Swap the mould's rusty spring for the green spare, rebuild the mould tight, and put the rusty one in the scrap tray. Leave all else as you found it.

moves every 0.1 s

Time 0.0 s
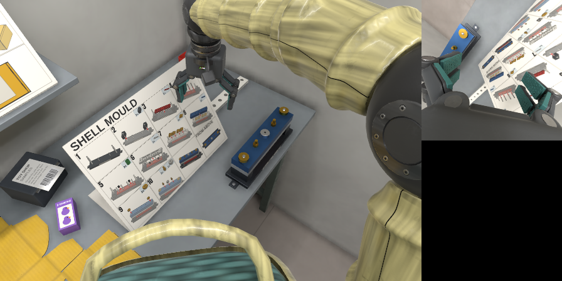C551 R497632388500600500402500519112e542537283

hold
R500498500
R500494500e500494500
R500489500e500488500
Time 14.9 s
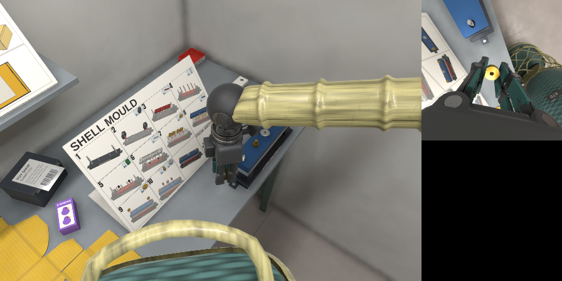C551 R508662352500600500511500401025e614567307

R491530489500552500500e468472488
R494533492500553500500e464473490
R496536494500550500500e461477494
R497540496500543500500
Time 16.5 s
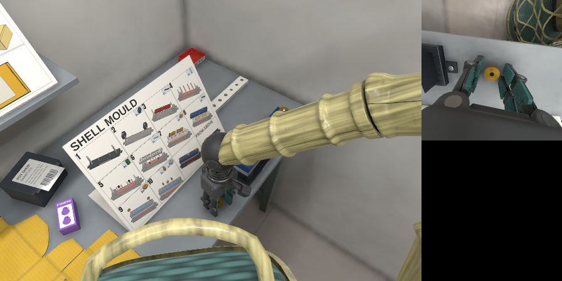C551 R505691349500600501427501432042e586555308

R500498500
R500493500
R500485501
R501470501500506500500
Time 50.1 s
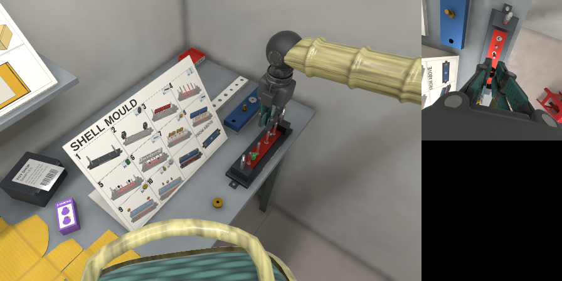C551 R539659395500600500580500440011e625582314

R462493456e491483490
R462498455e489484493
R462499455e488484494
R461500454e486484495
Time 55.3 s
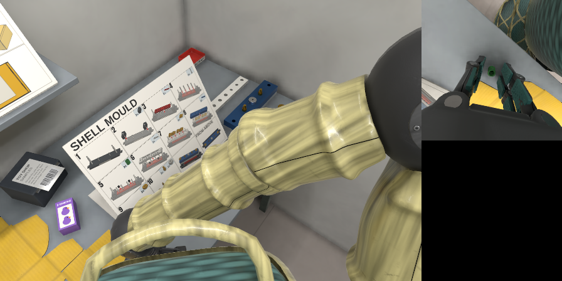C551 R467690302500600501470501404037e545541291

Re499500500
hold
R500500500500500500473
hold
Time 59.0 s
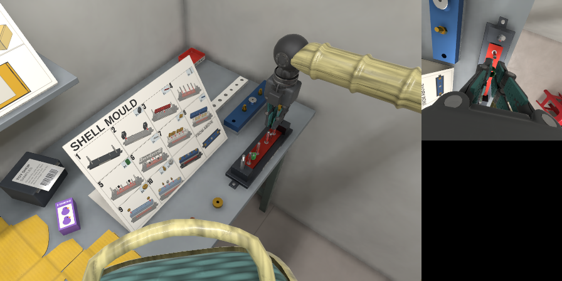C551 R548667405499600499580500440011e631595320

R500504501
hold
R500501500
hold
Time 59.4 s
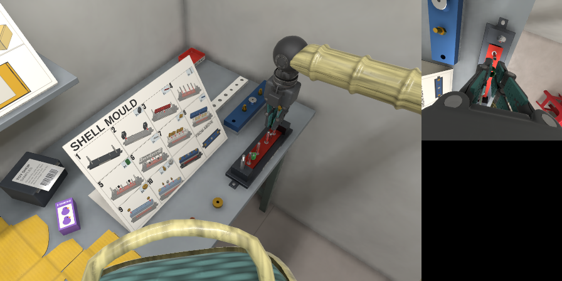C551 R548668405500600500580500440011e631595320

hold
hold
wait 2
R500506499
R500513499
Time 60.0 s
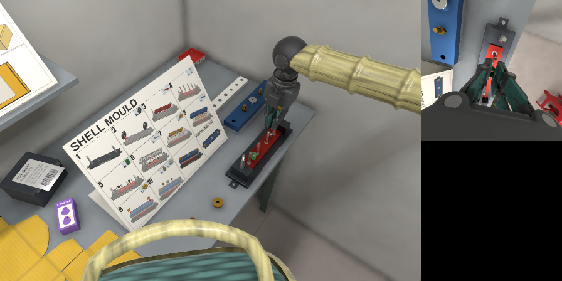C551 R548669405500600500580500440011e631595320

R500517500
R499518500e503509504
R499516499
R500514500
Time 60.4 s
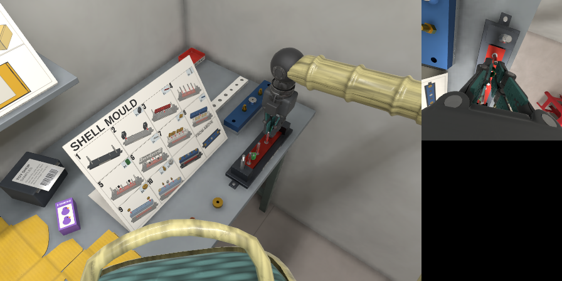C551 R548677405500600500580500440011e631599322

R500512500
R499512500
R500512500
R500510500
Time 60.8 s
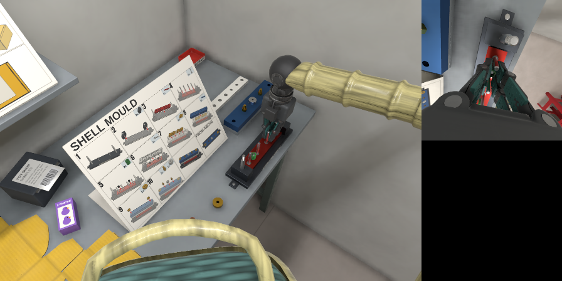C551 R548682405500600500580500440011e631600323

R499505499
hold
hold
hold
R500502500500500500515
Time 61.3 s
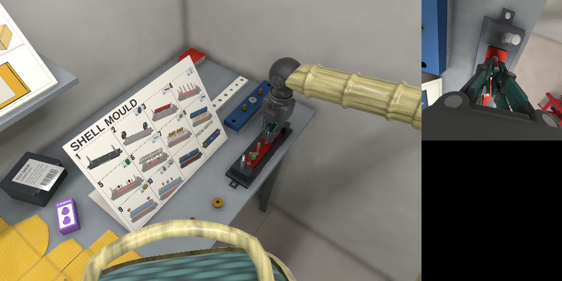C551 R548683405500600500580500440011e631600323

hold
hold
hold
R499495500
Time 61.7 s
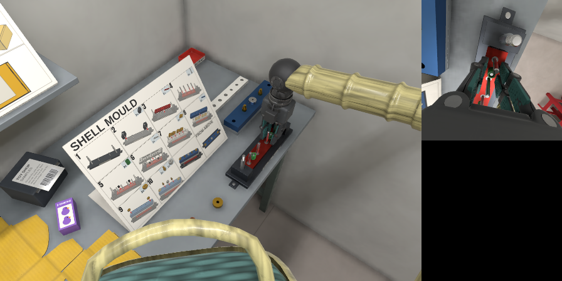C551 R548684405500600500580500440026e632601323

R499489500e502499498
R500478500
R500467500
R497460506500500500540
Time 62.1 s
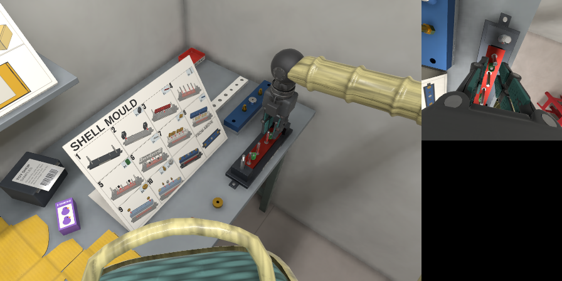C551 R548674405500600500580500440026e631597321

R494461517500500500540e486490505
R489471532500500500540e477497517
R485484546500500500529e467502527
R482494553e460507534
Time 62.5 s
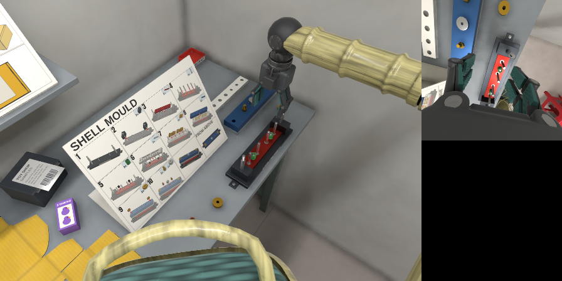C551 R543661418499600500580501440080e622595327

R481503556e458512536
R484512550e462516533
R487521539
R492521525
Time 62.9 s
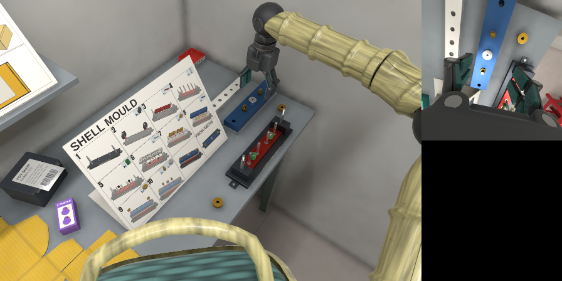C551 R536665439499600499580500440081e605601341

R496516511
R499510503
R499506500
R499504500
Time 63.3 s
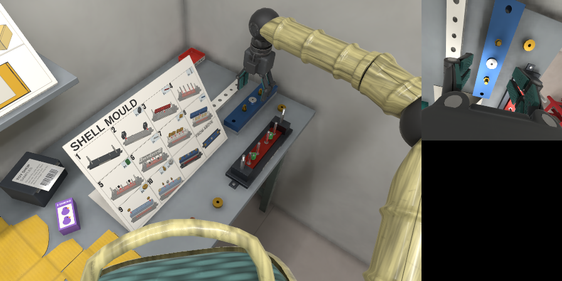C551 R535670442499600500580500440081e603604343

hold
hold
R500500500
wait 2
R501505502
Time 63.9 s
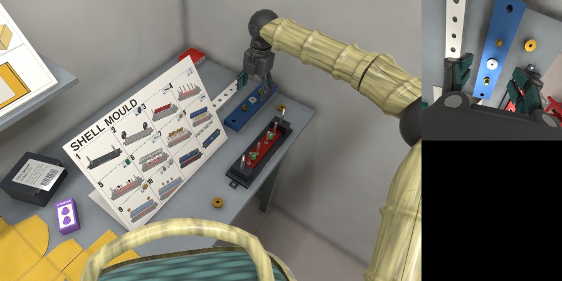C551 R535671442499600500580501440081e603604343

R502512503
R501520502
R500524500e503513505
R500526500
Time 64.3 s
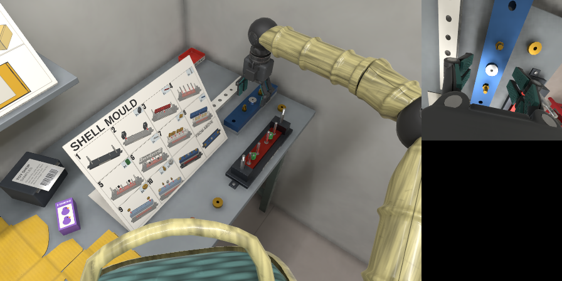C551 R536678443500600500580500440081e604608345

R500526500
R500522499
R499517499500500500500
R500512500
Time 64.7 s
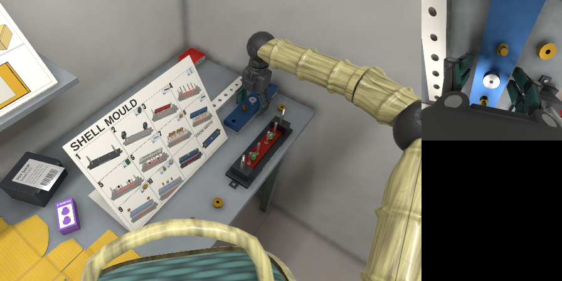C551 R536688443499600500580500440081e605611346

R500509500
R500504500
hold
R500499500500500500466
